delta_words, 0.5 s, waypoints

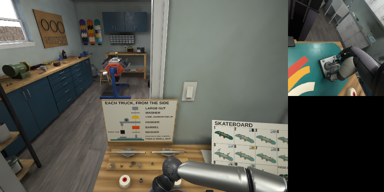R 19 574 216, 1 100 -5, -86 -2 -50, 23, tips 13 15 91, 14 64 92, 5 37 66, -9 33 55. Base. Head 0 25. Camera 675, 0 43 90, 100 0 0

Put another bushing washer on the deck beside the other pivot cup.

R left 4 up 39 away 26 cw 10t500500500i500501500m500500497r500500500 B500500500
